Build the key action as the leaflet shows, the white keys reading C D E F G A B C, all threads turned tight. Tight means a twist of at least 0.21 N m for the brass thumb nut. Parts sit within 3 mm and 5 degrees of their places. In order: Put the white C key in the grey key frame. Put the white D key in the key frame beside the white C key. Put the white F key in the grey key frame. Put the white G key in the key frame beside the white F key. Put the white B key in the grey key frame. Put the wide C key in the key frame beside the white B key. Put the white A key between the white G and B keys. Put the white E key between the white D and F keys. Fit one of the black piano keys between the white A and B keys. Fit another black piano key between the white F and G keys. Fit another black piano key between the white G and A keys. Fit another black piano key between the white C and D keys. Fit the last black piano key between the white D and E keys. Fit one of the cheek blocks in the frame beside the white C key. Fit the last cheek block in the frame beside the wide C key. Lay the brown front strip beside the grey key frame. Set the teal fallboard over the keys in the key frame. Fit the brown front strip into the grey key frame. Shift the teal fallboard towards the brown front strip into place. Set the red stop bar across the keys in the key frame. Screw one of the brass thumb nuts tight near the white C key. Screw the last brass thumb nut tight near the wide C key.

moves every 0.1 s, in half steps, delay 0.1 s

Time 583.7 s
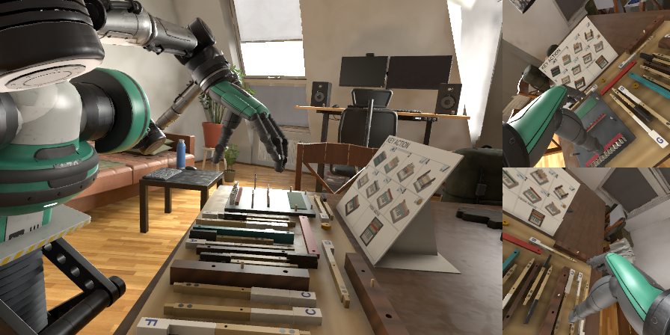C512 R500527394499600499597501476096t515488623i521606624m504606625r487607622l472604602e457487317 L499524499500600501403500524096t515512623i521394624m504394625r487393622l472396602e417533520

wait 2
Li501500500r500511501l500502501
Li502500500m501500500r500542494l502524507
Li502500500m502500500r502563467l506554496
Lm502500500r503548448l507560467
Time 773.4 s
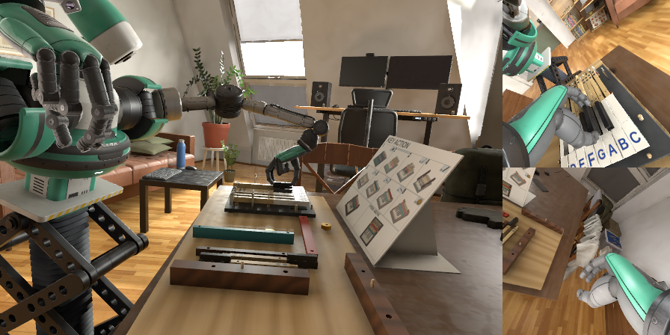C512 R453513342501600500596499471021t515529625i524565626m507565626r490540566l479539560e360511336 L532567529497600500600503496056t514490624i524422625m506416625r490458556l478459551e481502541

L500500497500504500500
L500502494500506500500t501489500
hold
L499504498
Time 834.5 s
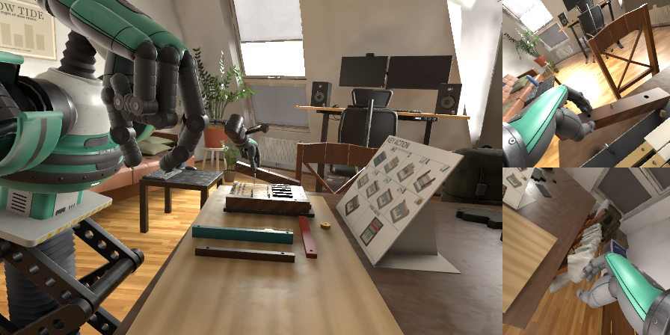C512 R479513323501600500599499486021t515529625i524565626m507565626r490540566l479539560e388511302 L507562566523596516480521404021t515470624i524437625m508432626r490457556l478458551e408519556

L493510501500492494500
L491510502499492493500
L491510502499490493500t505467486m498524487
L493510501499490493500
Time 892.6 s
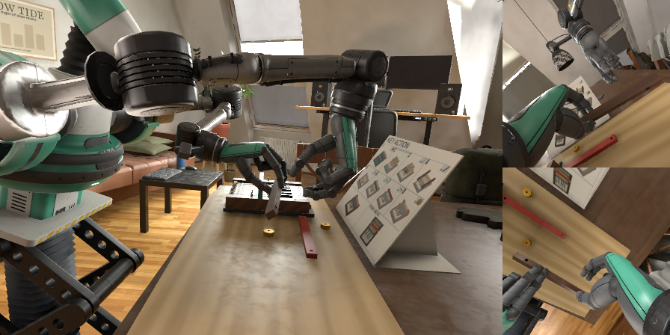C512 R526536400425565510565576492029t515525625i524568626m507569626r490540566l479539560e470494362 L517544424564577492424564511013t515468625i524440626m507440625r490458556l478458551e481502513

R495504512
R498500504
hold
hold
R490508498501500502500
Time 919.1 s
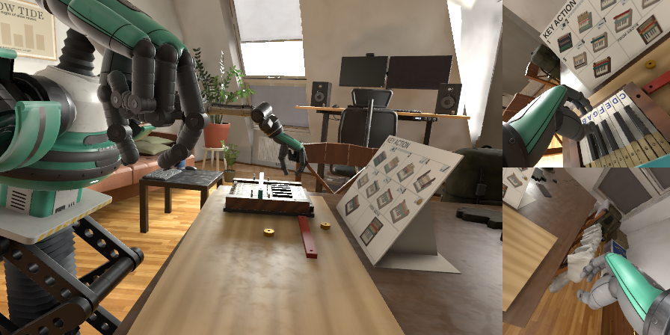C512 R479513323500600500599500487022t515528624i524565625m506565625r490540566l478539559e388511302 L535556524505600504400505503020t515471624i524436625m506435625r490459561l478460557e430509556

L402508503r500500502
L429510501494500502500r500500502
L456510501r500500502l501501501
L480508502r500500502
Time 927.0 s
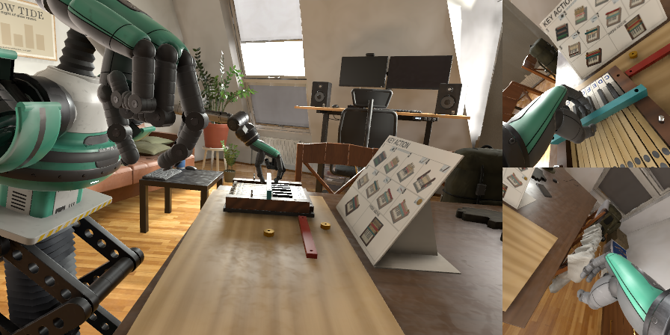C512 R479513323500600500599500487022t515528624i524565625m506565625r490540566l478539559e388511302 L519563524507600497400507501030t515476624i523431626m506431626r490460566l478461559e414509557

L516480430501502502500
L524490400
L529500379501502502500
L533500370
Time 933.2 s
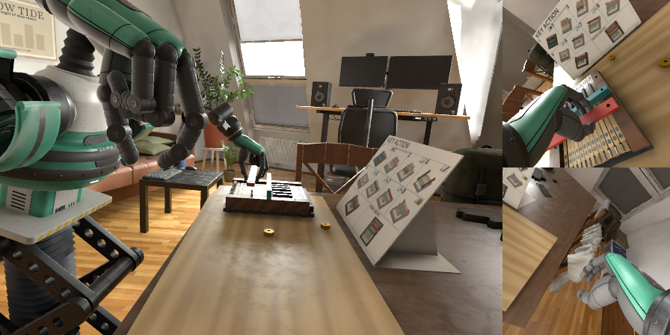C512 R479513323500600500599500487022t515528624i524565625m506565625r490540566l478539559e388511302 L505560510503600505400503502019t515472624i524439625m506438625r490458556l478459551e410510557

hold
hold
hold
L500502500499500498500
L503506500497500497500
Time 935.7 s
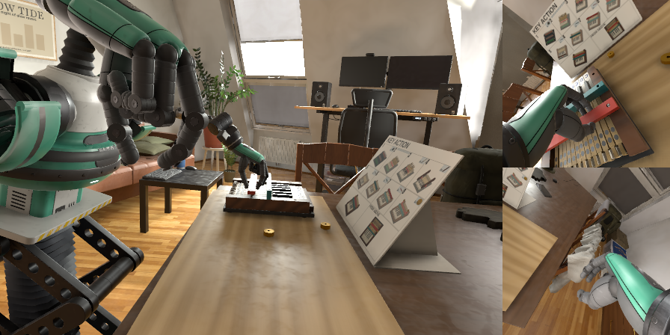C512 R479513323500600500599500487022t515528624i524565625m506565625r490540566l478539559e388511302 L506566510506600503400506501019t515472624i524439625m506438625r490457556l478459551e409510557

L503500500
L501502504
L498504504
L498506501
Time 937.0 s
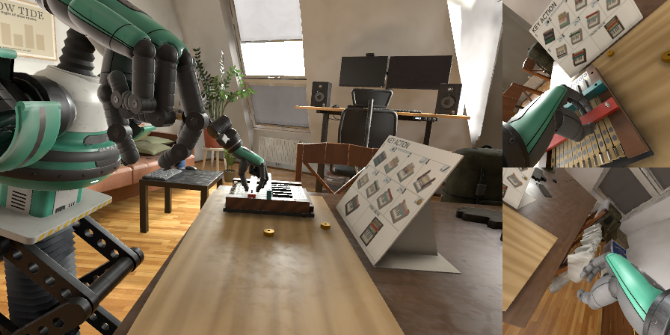C512 R479513323500600500599500487022t515528624i524565625m506565625r490540566l478539559e388511302 L506568510508600504400508500019t515472624i524439625m506438625r490457556l478459551e410510557

L502498499499500493500
L504502499
L503502503
L500502503
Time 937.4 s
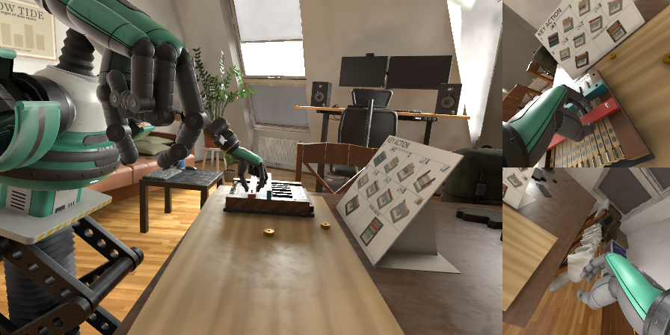C512 R479513323500600500599500487022t515528624i524565625m506565625r490540566l478539559e388511302 L506568510513599503401513500019t515473624i524439625m506439625r490457556l478459551e407510557

L500502500
L500502497
L502502499
L503502500
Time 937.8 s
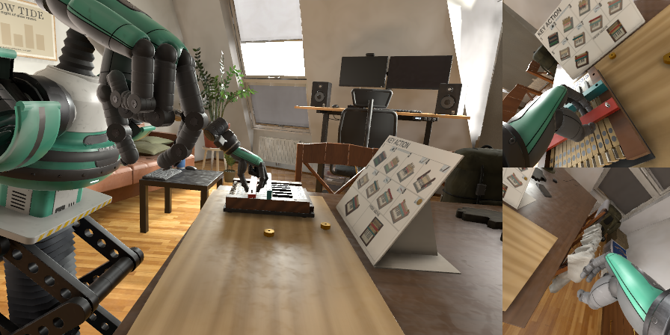C512 R479513323500600500599500487022t515528624i524565625m506565625r490540566l478539559e388511302 L506568510513599503401513500019t515473624i524439625m506439625r490457556l478459551e407510557

L500502503
L498502504
hold
hold
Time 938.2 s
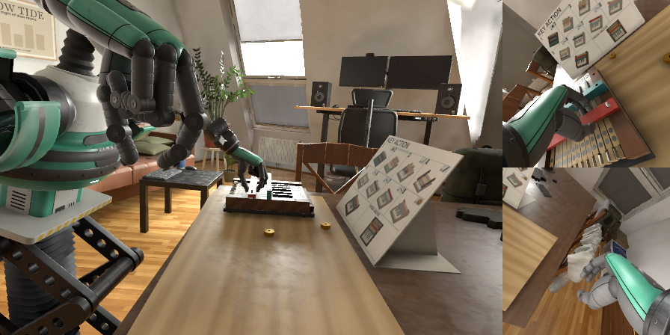C512 R479513323500600500599500487022t515528624i524565625m506565625r490540566l478539559e388511302 L506568510513599503401513500019t515472624i524439625m506439625r490457556l478459551e407510557

hold
L500502500
L500502500500498500500
L503504500
L504504502
L501504504e497508500
L500504506
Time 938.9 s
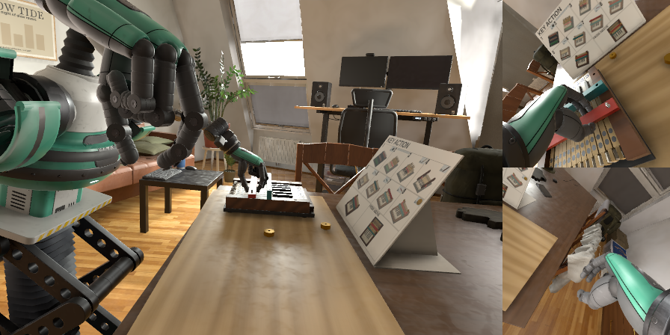C512 R479513323500600500599500487022t515528624i524565625m506565625r490540566l478539559e388511302 L506569510512599503401513500019t515473624i524439625m506439625r490457556l478459551e408510557

L500504503
L502506499
L501506502
L502506506
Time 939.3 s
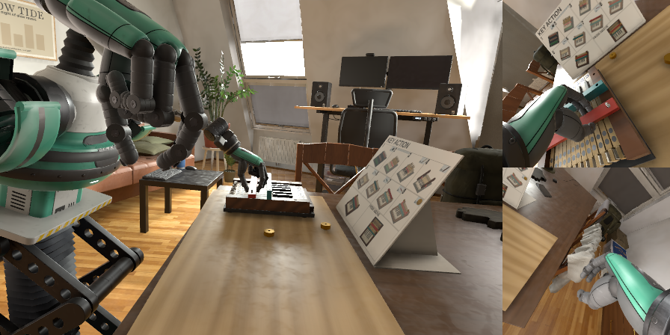C512 R479513323500600500599500487022t515528624i524565625m506565625r490540566l478539559e388511302 L506569510513599503401513500019t515473624i524439625m506439625r490457556l478459551e407511557

L501506504t503479494i497511496m500509496
L498508504
L497508503
hold
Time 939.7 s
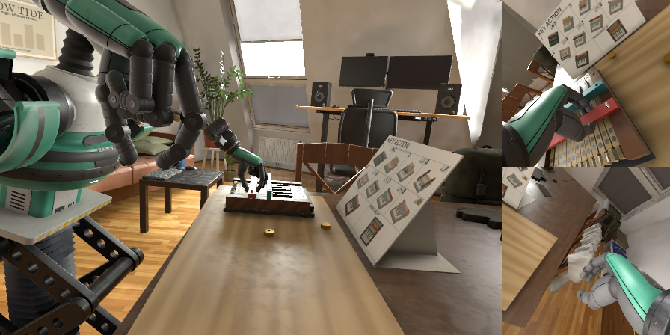C512 R479513323500600500599500487022t515528624i524565625m506565625r490540566l478539559e388511302 L506569510513599503401513500019t515472624i522439625m506438625r490457556l478459551e407511557

hold
L500506503
L501506502502498499500
hold
L504508505
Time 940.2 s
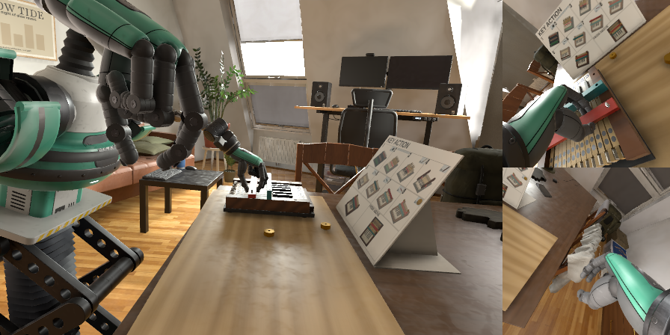C512 R479513323500600500599500487022t515528624i524565625m506565625r490540566l478539559e388511302 L506569510513599504401513499019t514472624i522439625m506438625r490457556l478459551e407511557

L502508506500498500500
L500508506
L500508503
L501508502
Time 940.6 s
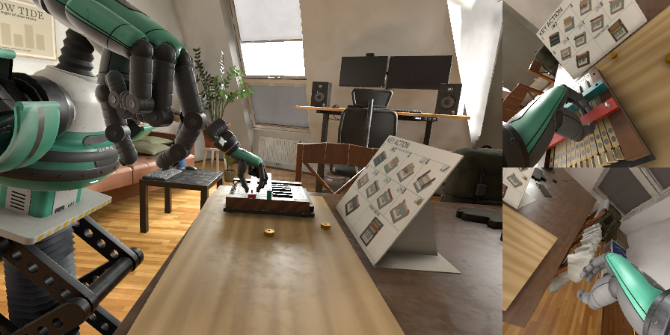C512 R479513323500600500599500487022t515528624i524565625m506565625r490540566l478539559e388511302 L506569510514599504401514499019t514472624i522439625m506438625r490457556l478459551e407511557

L503510503
L502510506
L501510507
L500510503
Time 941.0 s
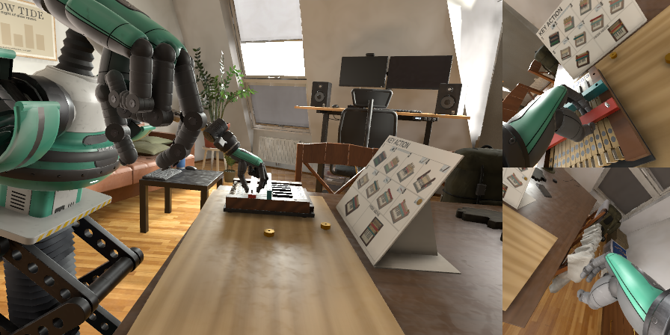C512 R479513323500600500599500487022t515528624i524565625m506565625r490540566l478539559e388511302 L506569510513599504401514499019t514472624i522439625m506438625r490457556l478459551e408511557

L498510501
hold
hold
hold
L501500502
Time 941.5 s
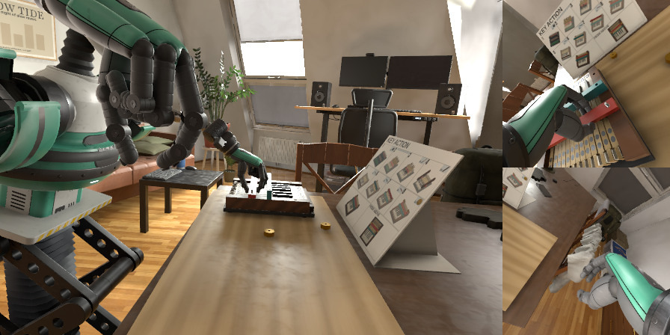C512 R479513323500600500599500487022t515528624i524565625m506565625r490540566l478539559e388511302 L506569510514599504401514499019t514472624i522439625m506438625r490457556l478459551e407511557

hold
hold
L500502500
hold
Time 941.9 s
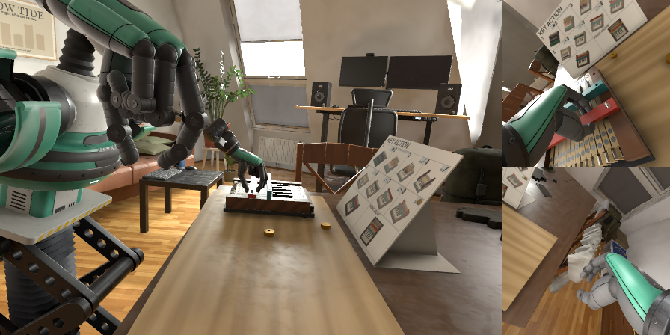C512 R479513323500600500599500487022t515528624i524565625m506565625r490540566l478539559e388511302 L506569510513599504401513499019t514472624i522439625m506438625r490457556l478459551e408511557

L500500500
hold
Li500510496m500510495
hold
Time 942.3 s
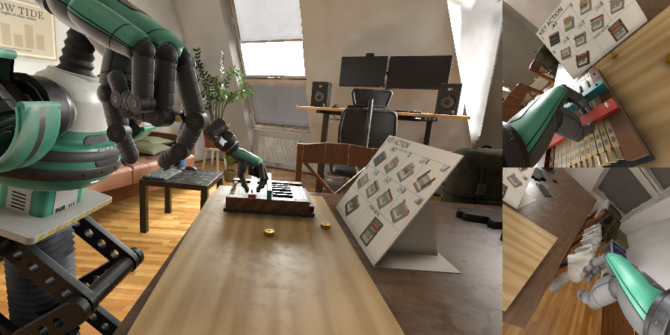C512 R479513323500600500599500487022t515528624i524565625m506565625r490540566l478539559e388511302 L506569510513599504401513499019t514472624i522439625m506438625r490457556l478459551e407511557

L500500500
hold
hold
hold
Lt502485496i499507498m499507497
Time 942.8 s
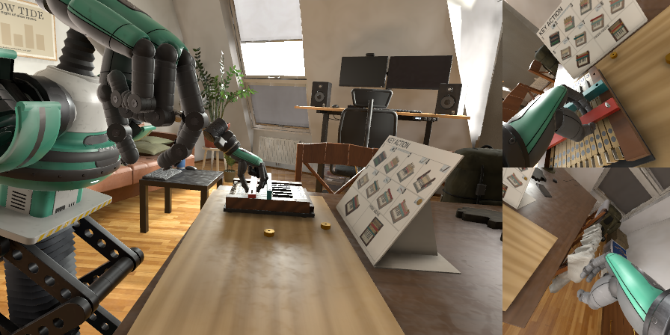C512 R479513323500600500599500487022t515528624i524565625m506565625r490540566l478539559e388511302 L506569510513599504401513499019t515473625i524439625m507439624r490457556l478459551e407511557

L500506500t500496499i500502499m500502499
L498510501t500501500i500499500m500499500
L498510501t500501500i500499500m500499500
Lt500502500i500499500m500499500
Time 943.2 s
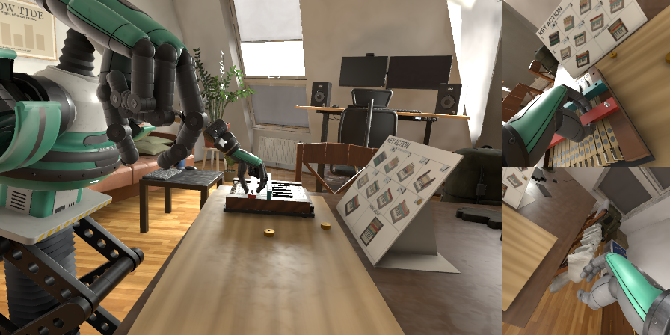C512 R479513323500600500599500487022t515528624i524565625m506565625r490540566l478539559e388511302 L506570510513599504401513499022t515474625i524438625m508437625r490457556l478459551e408510557

Lt500502500i500498500m500498500
Lt500503500i500498500m500498500
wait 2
Lt500503500
hold
Lt500504501
L500496500
L500480500
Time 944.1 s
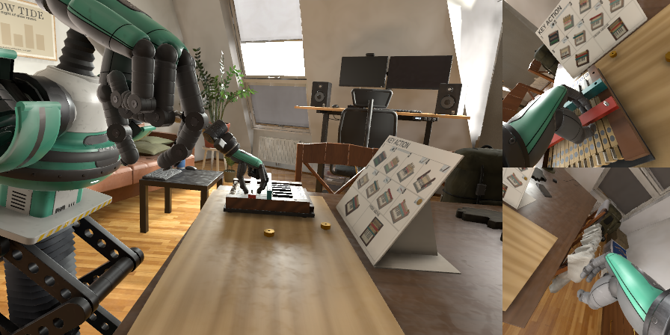C512 R479513323500600500599500487022t515528624i524565625m506565625r490540566l478539559e388511302 L506570510513599504401513499026t515476624i524435625m508434625r490457556l478459551e408510557

L506462495500498500500
L527448482500492500500t500497499i500498500m500498500r500500503l500501502
L552448462500486503500t500496499m499498500r500501504l500502505
L582466442498478504500i500498500r500502507l500501504
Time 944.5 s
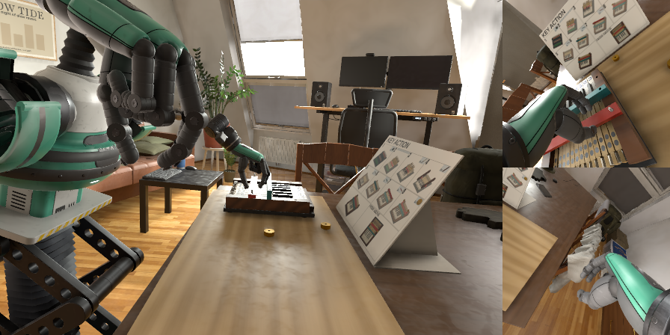C512 R479513323500600500599500487022t515528624i524565625m506565625r490540566l478539559e388511302 L508564508513599504401513496029t515478625i524435625m508434625r490457557l478459552e410510557

L601486425497470505500t500498500r500501504
L613498414497466505500r500499503l501500502
L616500411498466507500r500500502e678488418
L618500410498466504500r500500502l500500502e660486400
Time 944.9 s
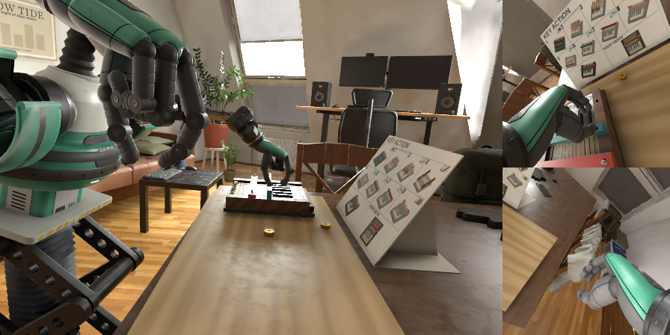C512 R479513323500600500599500487022t515528624i524565625m506565625r490540566l478539559e388511302 L527560495508600504403509478027t515475624i524433625m507433625r490459563l478460556e442509552

L616502414497466503500l500500502e638490387
L606516421497468503500r500501501
L588534434497472503500r500501501
L560558456498482501500r500501501
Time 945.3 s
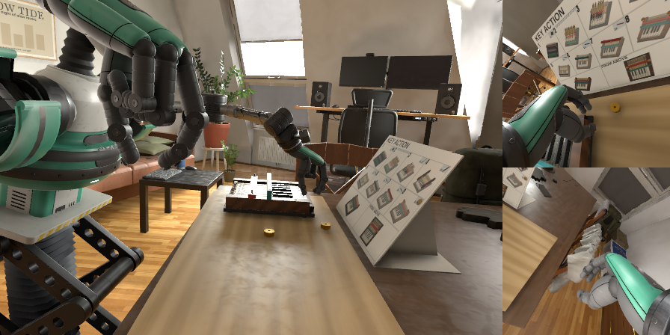C512 R479513323500600500599500487022t515528624i524565625m506565625r490540566l478539559e388511302 L550561478504600503410504456027t515474624i524433625m507433625r490459565l478460559e470508531

L534572478499490498500l500501501
L513566494
L503548500e505514493
L500524503
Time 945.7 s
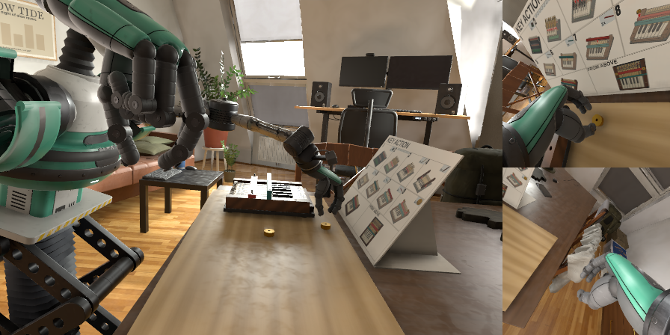C512 R479513323500600500599500487022t515528624i524565625m506565625r490540566l478539559e388511302 L558573471502600502415503448027t515474624i524433625m507433625r490460566l478461560e478513520

Ll501500500
hold
hold
L498500501
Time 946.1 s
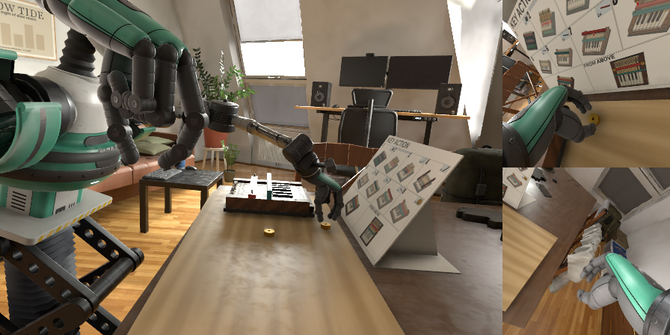C512 R479513323500600500599500487022t515528624i524565625m506565625r490540566l478539559e389511302 L558576471503600502415504448027t515474624i524433625m507433625r490460566l479461560e478513519

hold
L500502500t500503500i500496500m500496500
L500512500501498502500
L498524501
L498530501
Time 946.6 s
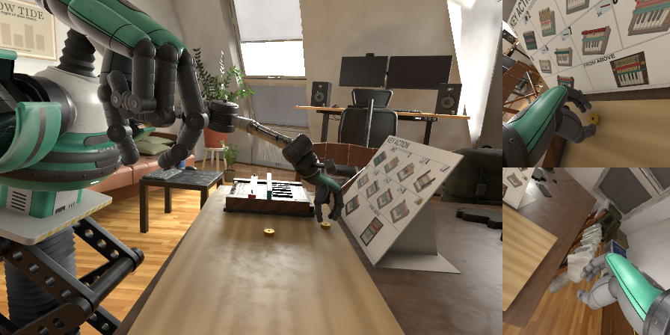C512 R479513323500600500599500487022t515528624i524565625m506565625r490540566l478539559e389511302 L558577471503600502415503448032t515476624i524430625m507429625r490460566l479461560e478514519

L500526500
L500514500
hold
hold
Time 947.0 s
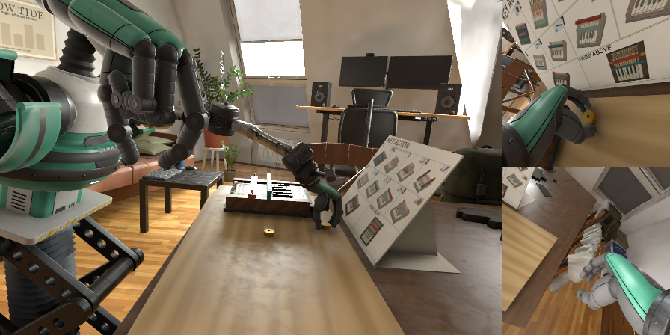C512 R479513323500600500599500487022t515528624i524565625m506565625r490540566l478539559e389511302 L558582472502600503415503447034t515477624i524429625m507429625r490460566l479461560e478516518

Lt500496500i500502500m500503500
L500500500t500495500i500503500m500504500
Lt500495500i500503500m500504500
Lt500495500i500503500m500504500
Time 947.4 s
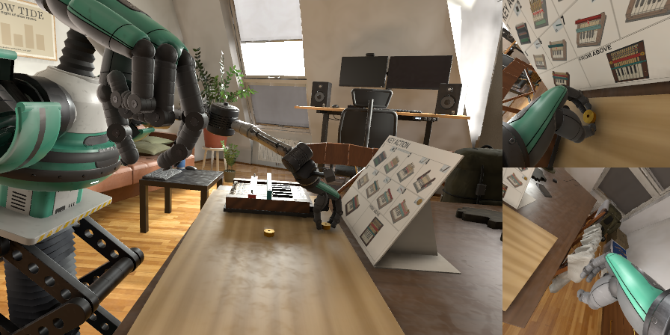C512 R479513323500600500599500487022t515528624i524565625m506565625r490540566l478539559e389511302 L558582472502600502415503447028t515474624i524431625m507432625r490460566l479461560e478516518

Lt500495500i500503501m500504501
Lt500495500i500503501m500504501
Lt500500499i500505500m500502500
Lt500496499i500502499m500502499
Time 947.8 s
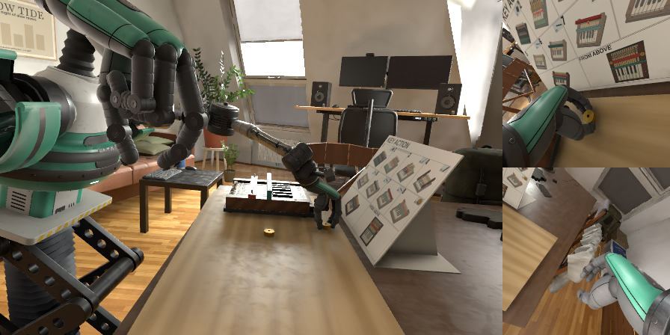C512 R479513323500600500599500487022t515528624i524565625m506565625r490540566l478539559e389511302 L558582472502600502415503447022t515472625i524434626m507435626r490460566l479461560e478516518

Lt501491498i499503499m500503498r500499498l500499498
Lt501488498i499503499m500504499r500500497l500500497
L500496500r500500497l501500497
L500478500t501490498i499505499m499504499r500500497l501500497
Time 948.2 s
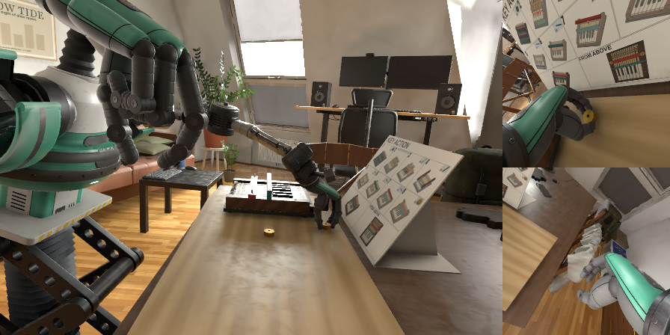C512 R479513323500600500599500487022t515528624i524565625m506565625r490540566l478539559e389511302 L558582472502600502415503447021t515471625i524434626m507436626r490460564l479461557e478516518

L500452500m499505498r500500497
L500414500r500500497l500500498e498464507
L493390504r500500497l500500498e493454514
L469386516e481454533
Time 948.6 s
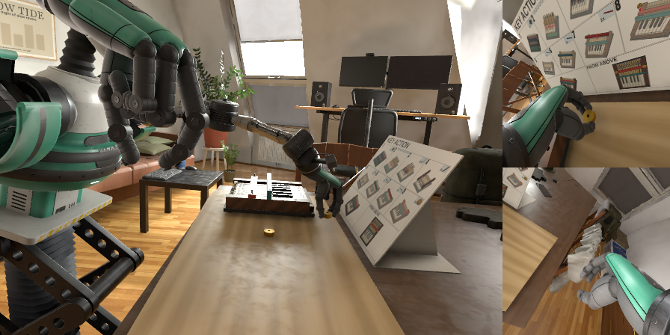C512 R479513323500600500599500487022t515528624i524565625m506565625r490540566l478539559e389511302 L558570472503600502415503447020t515470625i524434626m506436625r490460560l479461554e478513520

L437408531501498502500r500499498l500499498e465466554
L405444549501494502500e447480573
L383476557500494500500e432494581
L370494564500494500500m500504498r499499499l500499499e418504585
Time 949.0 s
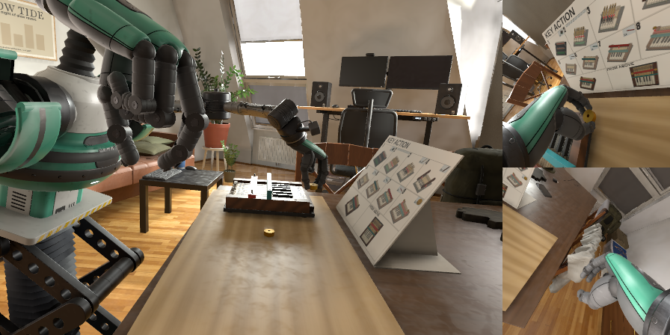C512 R479513323500600500599500487022t515528624i524565625m506565625r490540566l478539559e388511302 L544554478503600503416504445020t515470625i524434626m506436625r491459558l479460552e472506529

L367502566501494502500e408508583
L370502564500492503500e403510574
L381502559500492503500r500499499l500499499e404508560
L400506547
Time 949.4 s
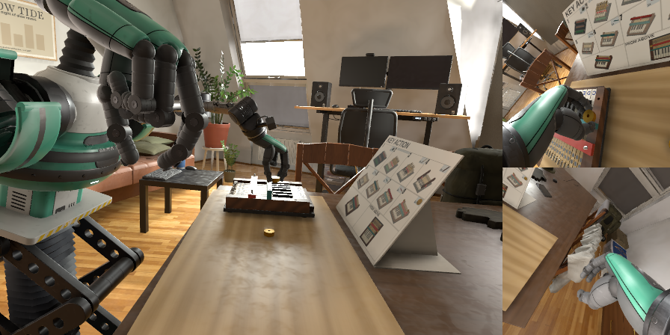C512 R479513323500600500599500487022t515528624i524565625m506565625r490540566l478539559e388511302 L518554490504600502419505442020t515470625i524434626m506437625r490458557l478459552e453507546

L424514537500496503500
L455524521
L481530509
L496522501
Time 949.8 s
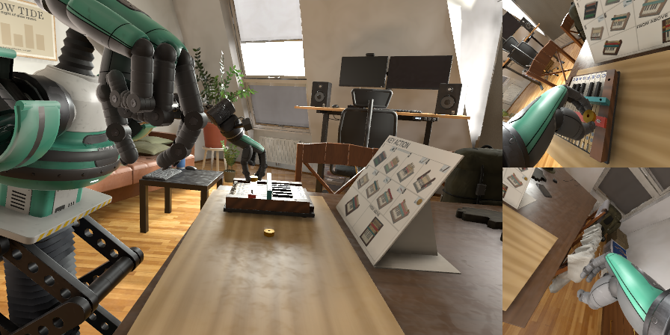C512 R479513323500600500599500487022t515528624i524565625m506565625r490540566l478539559e388511302 L505557497503600502420504440020t515470625i524434626m506437625r490458556l478458551e439508553

hold
Lt500491497m501503499r500499500
hold
hold
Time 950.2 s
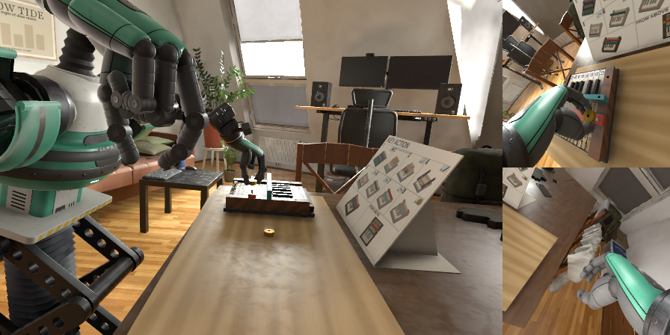C512 R479513323500600500599500487022t515528624i524565625m506565625r490540566l478539559e388511302 L505559497503600503420504440020t515470624i524434626m506436625r490457556l478458551e438509553

L500502500
L500508500497500500500
L500512500
L500512500496500498500
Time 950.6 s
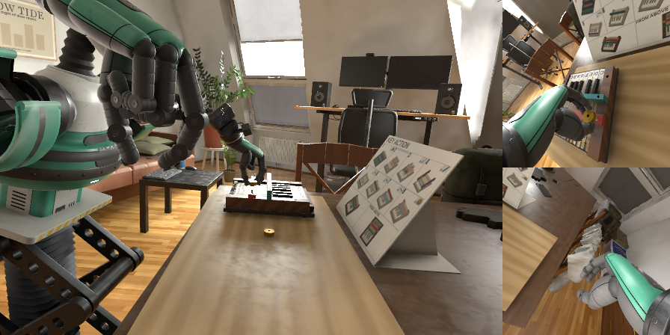C512 R479513323500600500599500487022t515528624i524565625m506565625r490540566l478539559e388511302 L505560497503600502420503440020t514470624i524434626m507436625r490457556l478458551e438509553

L500510500496500498500
L498508501
L498506501
L497504500
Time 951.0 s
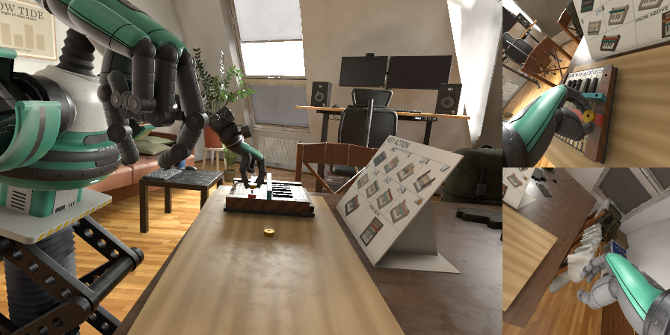C512 R479513323500600500599500487022t515528624i524565625m506565625r490540566l478539559e388511302 L505562497503600500420502440020t514470624i524434626m507436625r490457556l478458551e437509554

L497502497
L500502497
L503502500
L500502503t502492498i499506498m499504499
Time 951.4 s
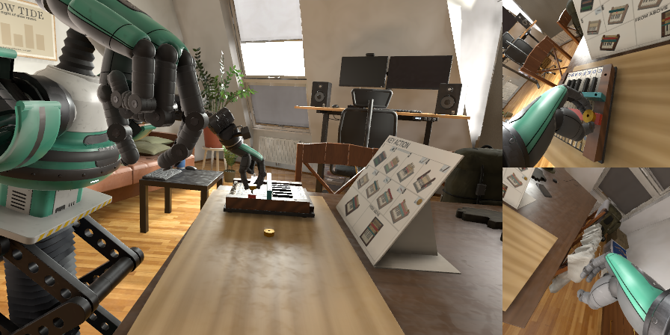C512 R479513323500600500599500487022t515528624i524565625m506565625r490540566l478539559e388511302 L505563496503600500420503440020t514470624i524434626m507436625r490457556l478458551e437510554

L497502503
L497504500
L500506500
L502506499
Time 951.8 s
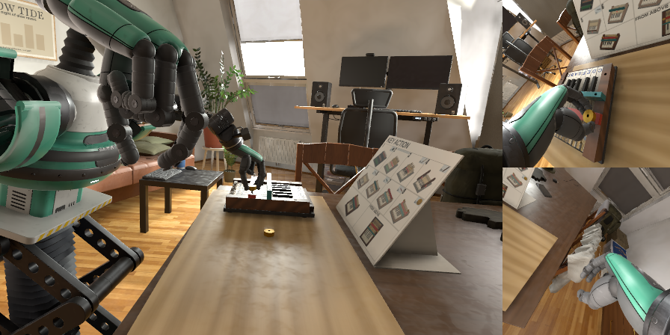C512 R479513323500600500599500487022t515528624i524565625m506565625r490540566l478539559e388511302 L505564497503600500420503440020t515471624i524434625m506436625r490457556l478458551e437510554

L500506500
hold
hold
L499498498498520501500
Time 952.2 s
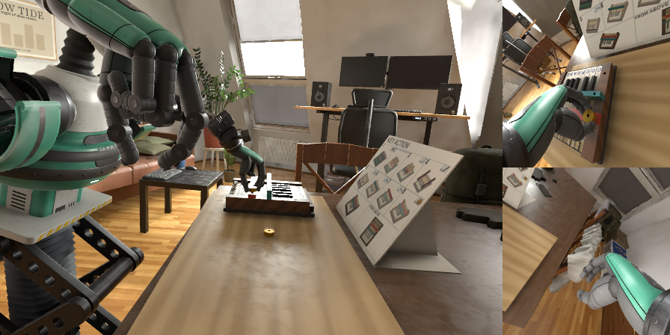C512 R479513323500600500599500487022t515528624i524565625m506565625r490540566l478539559e388511302 L505565497503600500420503440020t515471624i524434625m506437625r490457556l478458551e437510554

L500498497500544503500t501489497i499507498
L500500497500572503500m500504498
L500500497500592503500
L497498497500604503500e416502513
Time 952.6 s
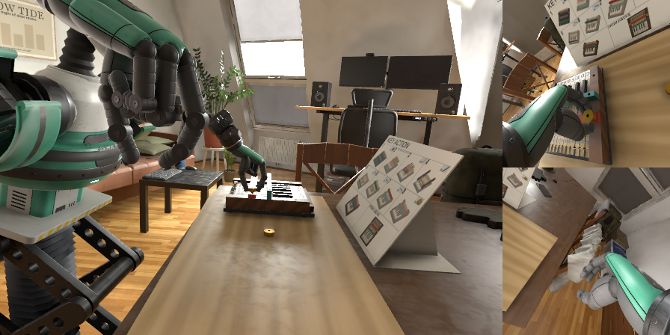C512 R479513323500600500599500487022t515528624i524565625m506565625r490540566l478539559e388511302 L505565497501600499404501471020t515470624i524435625m506437625r490457556l478458551e429510556

L499498496500606500500
L499498496499602498500
L497498497499598498500
L499498498499598498500
